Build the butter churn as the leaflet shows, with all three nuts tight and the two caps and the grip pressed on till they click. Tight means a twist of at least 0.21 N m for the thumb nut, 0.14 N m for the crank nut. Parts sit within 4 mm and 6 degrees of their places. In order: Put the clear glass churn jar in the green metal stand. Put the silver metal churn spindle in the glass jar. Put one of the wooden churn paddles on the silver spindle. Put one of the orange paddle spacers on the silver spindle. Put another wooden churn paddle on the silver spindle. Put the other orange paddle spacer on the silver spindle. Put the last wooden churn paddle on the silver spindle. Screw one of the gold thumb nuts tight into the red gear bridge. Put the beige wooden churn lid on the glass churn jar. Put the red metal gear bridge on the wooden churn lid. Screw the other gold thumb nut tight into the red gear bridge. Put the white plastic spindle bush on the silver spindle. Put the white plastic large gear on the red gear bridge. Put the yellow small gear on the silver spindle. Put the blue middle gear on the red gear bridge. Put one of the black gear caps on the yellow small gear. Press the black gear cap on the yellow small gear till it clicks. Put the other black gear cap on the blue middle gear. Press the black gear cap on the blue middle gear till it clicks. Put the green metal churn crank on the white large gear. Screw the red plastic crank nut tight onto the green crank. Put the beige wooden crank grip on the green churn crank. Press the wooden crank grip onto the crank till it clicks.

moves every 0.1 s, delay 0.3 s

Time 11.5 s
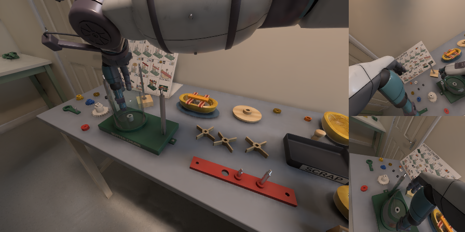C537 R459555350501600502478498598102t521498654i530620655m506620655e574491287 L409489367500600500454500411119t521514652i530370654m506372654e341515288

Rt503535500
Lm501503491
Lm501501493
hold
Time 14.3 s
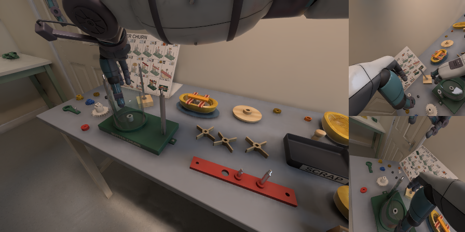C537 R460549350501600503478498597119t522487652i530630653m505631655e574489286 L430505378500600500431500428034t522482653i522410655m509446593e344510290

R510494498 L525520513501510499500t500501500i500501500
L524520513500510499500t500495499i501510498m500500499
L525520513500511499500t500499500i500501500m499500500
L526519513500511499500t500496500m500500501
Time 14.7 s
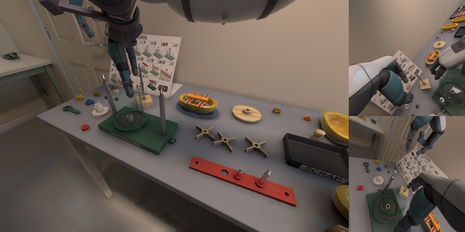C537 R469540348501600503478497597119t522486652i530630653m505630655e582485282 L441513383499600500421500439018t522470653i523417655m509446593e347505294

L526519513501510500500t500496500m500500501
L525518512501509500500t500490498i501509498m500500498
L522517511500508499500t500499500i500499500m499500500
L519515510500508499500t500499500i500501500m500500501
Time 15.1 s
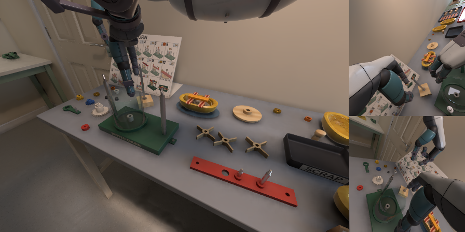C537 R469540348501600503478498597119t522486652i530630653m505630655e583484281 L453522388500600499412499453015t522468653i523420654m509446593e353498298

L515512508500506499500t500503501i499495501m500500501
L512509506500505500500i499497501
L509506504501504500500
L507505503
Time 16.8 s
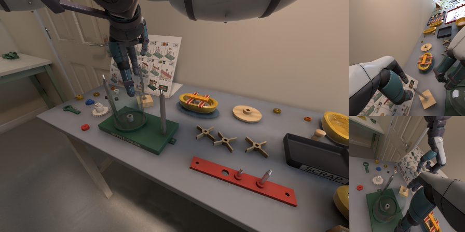C537 R469541348501600503478498597119t522486652i530630653m506630655e583484281 L465532395500600500405500468013t522465653i523419655m508445593e363493308

Ri501500500
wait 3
L502509498
L504520497
L504529498500499500500
L503530499
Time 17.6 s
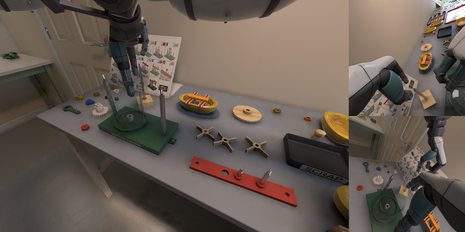C537 R469540348501600503478498597119t522486652i534630654m509630655e583484281 L465532395500600500405500468013t522465653i523419655m508445593e363493308

L501525500
L500517500
L500508500
hold
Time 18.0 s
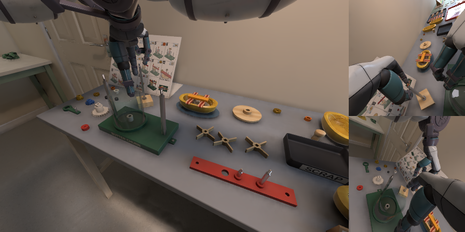C537 R469541348501600503478498597119t522486652i534630654m509630655e583484281 L467542394500600500406500467013t522465653i523419655m508445593e362496308

hold
L500500500
hold
hold
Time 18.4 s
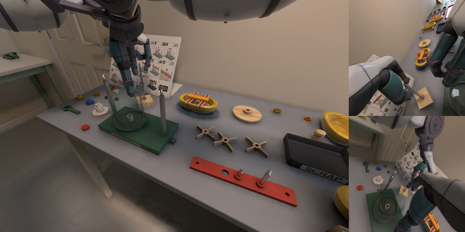C537 R469540348501600503478498597119t522486652i534630654m509630655e583484281 L467547394500600500406500467013t522465653i523419655m508445593e361498308

hold
Lt500497500i501504500
Lt500495500i501506500
Li501506500
Lt500496500i501506500
Lt500496500i501506500
Li500506500
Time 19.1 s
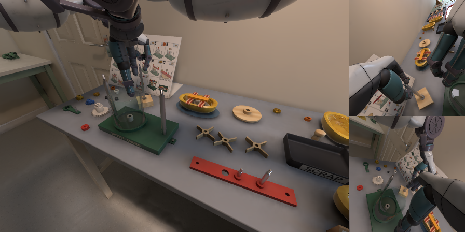C537 R469540348501600503478498597119t522486652i534630654m509630655e583484281 L467547394500600500406500467007t522462653i524423655m508446593e361498308

Lt499496500i500506500
Lt499496500i500506500
Lt500496499i501506498
Lt502490496i502512495m500500496
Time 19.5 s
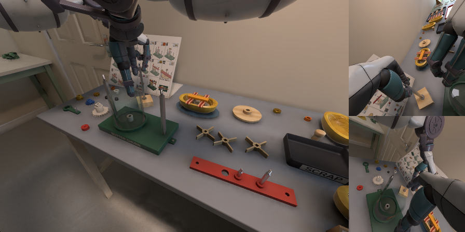C537 R469540348501600503478498597119t522486652i534630654m509630655e583484281 L467547394500600500406500467000t522458653i524430656m508446593e361498308

Lt503483494i503516493
Lt503479493m500500496
Li502513494m500500496
Lt503482494m500500496
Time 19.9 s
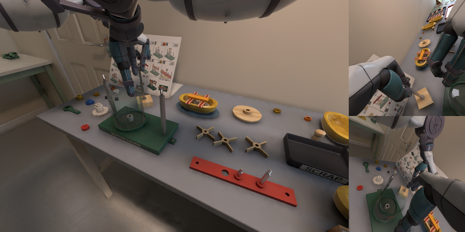C537 R469540348501600503478498597119t522486652i534630654m509630655e583484281 L467547394500600500406500467000t521459653i525436655m508445591e361498308

Lt504484495i503516493m500500496
Lm500500496
hold
Lm501500496
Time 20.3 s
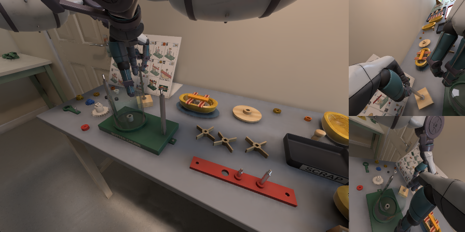C537 R469541348501600503478498597119t522486652i534630654m509630655e583484281 L467547394500600500406500467000t520456652i525433655m508445586e361498308

hold
hold
Lm500499498
hold
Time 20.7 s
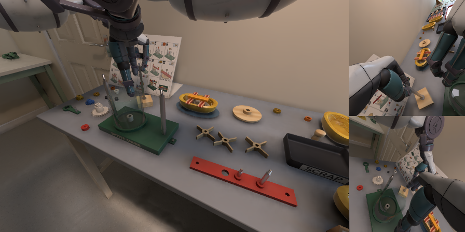C537 R469541348501600503478498597119t522486652i534630654m509630655e583484281 L467547394500600500406500467000t521456652i525433655m509445581e361498308

hold
R510502496500502500500t500508502i500494501m500498500 L500488500
R521505491500504501500t500512502i500491501m500494500 L500476498500501500500
R535509486500506501500t500513501i500489501m500491500e530500485 L499463488500505500500
R545511482500508500500t499512500i500490500m500490500e536499480 L498458477500509501500
R551513479499509500500t499510500i500490500m500489500e541501476 L495457463500515501500
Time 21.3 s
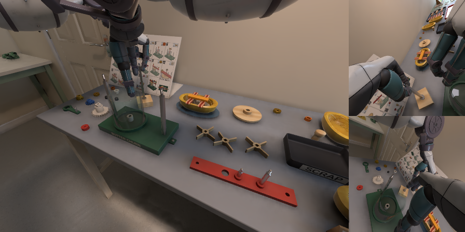C537 R470541347501600503479498598119t522488652i534628654m509630655e584484280 L467546394500600500406500467000t521456652i525433655m509444578e362498308

R554514478499510500500t500510500i500490500m501489500e542504474 L493461452500520500500
R556515480499510500500t500511500i500490500m501489500e542506472 L492464448499523500500
R557516481499510500500t500511500i500489500m500490500e540507470 L492465448499524501500
R558515482499510500500t500510500i500489500m500490500e539508468 L493464448499523501500
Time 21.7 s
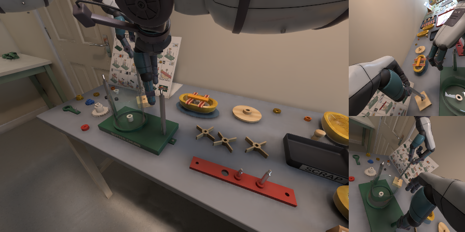C537 R487546340500600503489497599091t521504653i533613655m509618654e598485273 L465529385500600501402500480000t521456652i525433655m509444578e360495305

R559515483499510499500t500509500i500489500m500489500e539509466 L493469449498522501500t505484495
R559515486499510499500t500508500i500495500m500489500e536511466 L494495461498517501500
R559515488498511500500t500501500i500495500m500495500e535514465 L497526476498511501500
R559516491498511500500t500502500m500495500e533513463 L498545490498505500500
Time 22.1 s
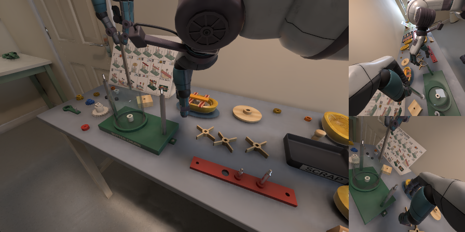C537 R511552332500600502504498600064t521517653i533600655m509604655e617488259 L462514363500600502401500513000t521456652i525433655m509444578e356497301

R560516494499510499500m500498500e530514463 L500548498
R560515495499510499500t501510498i500495499m500494499e528517464 L500538500
R559514495499510500500t500501500i501500500m500499500e526516463 L501524499
R554514496500509500500t500499500i500501500e521513466 L501511499
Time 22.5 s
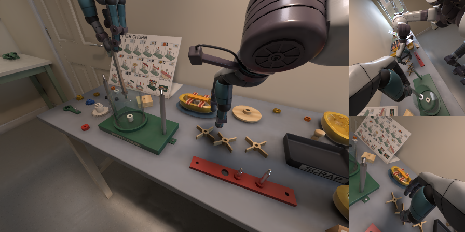C537 R536559326500600501520499598050t521523653i533592655m509594655e632494244 L460520351500600501405500530000t522456653i525433655m509444578e352503300

R545513497500507499500
R528515498499505499500
R513515500
R503511500
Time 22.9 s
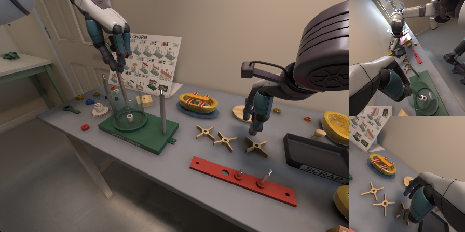C537 R561565324499600500533500594044t521526653i534590655m509591654e643501228 L460532351500600500405500530000t522456653i525433655m509444578e350510300

R500504500
hold
hold
R500509500500501500500 L501505499501500500500
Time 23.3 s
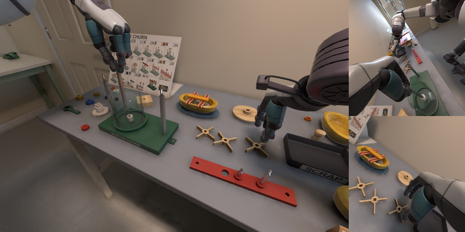C537 R569571323500600499537501593046t521525653i533591655m509591654e647505224 L460532351500600500405500530000t522456653i525433655m509444578e350509299

R500520500 L502510499502500500500
R500528499500501500500e501512505 L501511500
R501529500e502513504 L501509500501500500500
R501524500e501512504 L500508500
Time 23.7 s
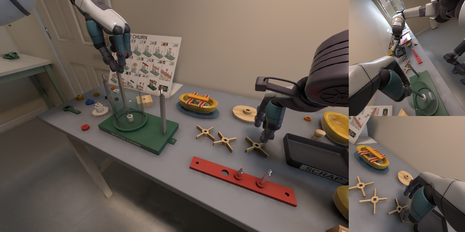C537 R569572323500600500538500593046t521525653i533591655m509591654e647506224 L461533351500600500405500530000t522456653i525433655m509444578e350510300

R500517500e501509503 L500508500
R499509500e501503501 L500509500
L500508500
R500500499 Lt505484494i502515494
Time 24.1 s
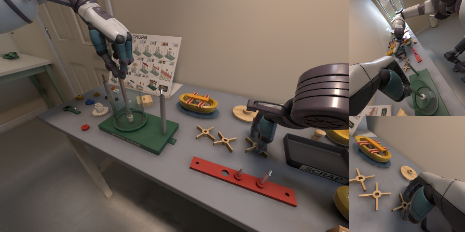C537 R569583323500600499539500592046t521525653i533591655m509591654e647511226 L461537351500600502405500530000t522456653i525433655m509444578e349512299

L500501499
hold
hold
Rt500501500i500498500m500498500
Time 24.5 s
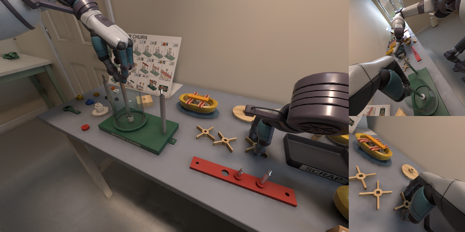C537 R569586323500600500539500592046t521525653i533591655m509591654e647512227 L461540351500600502405500530000t522456652i525432655m509444578e348514299

Rt500505500i500495500m500495500
Rm500495500
Rt500504500i500495500m500495500
Rt500504500i500495500m500495500
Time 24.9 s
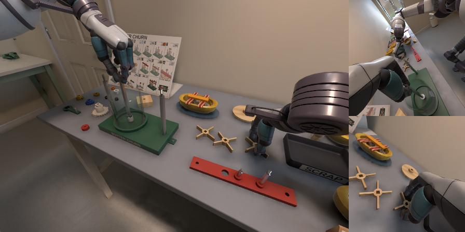C537 R569585323500600500539500592045t521525653i533591655m509591654e647512227 L461540351500600502405500530000t523456652i525432655m509444578e348514299

Ri500495500m500495500
Rt500504500i500495500m500495500
Rt500504500i500495500m500495500
Rt500501500i500499500m500499500
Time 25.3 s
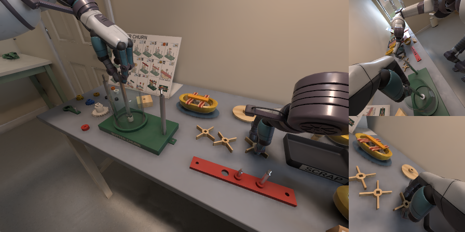C537 R569585323500600500539500592033t522530653i533584655m509584654e647512227 L461540351500600502405500530000t523456652i525432655m509444578e348514299

Rt500506499i500498499m500498499
Rt501512497i499496498m499496498
Rt501514496i499494498m499494497
hold
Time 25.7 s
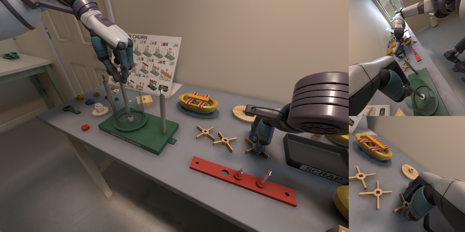C537 R569585323500600500539500592028t522532654i534580655m509581655e647512227 L461540351500600502405500530000t523456652i525432655m509444578e348514299

Rt501513497i500493499m500493498
hold
hold
hold
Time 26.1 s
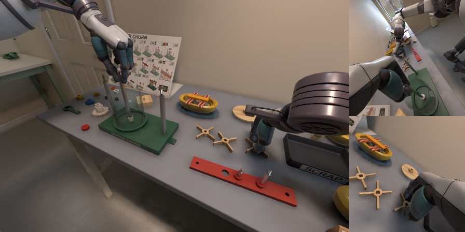C537 R569585323500600500539500592025t522534653i533580654m509580654e647512227 L461540351500600502405500530000t523456652i525432655m509444578e348514299

Lt503488497i502512496
Lt501496499i501504499
Lt500501500i500499500
hold
Lt500501500
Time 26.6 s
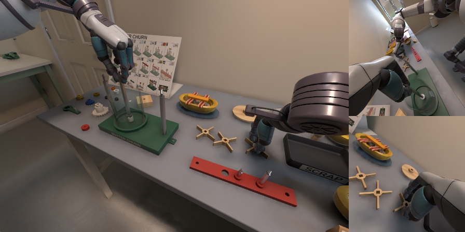C537 R569585323500600500539500592025t522534653i533579655m510580654e647512227 L461540351500600502405500530000t523456652i525432655m509444578e348514299

Li500499500
Lt500503500i499497500
Lt500508500i498490499m500501503
Lt500508500i499490499m500501505
Li499493500m499501510
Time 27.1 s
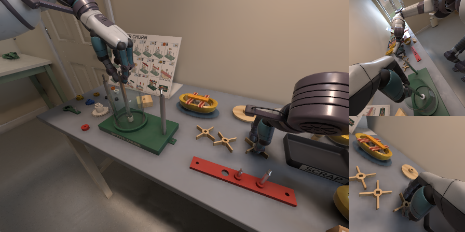C537 R569585323500600500539500592025t522534653i533579655m510580654e647512227 L461540351500600502405500530000t522458652i525430655m509444578e348514299

L500499500t500501501
L500492500t500498501m500499505
L500482501m500500503
L499471502t499499500m500500503
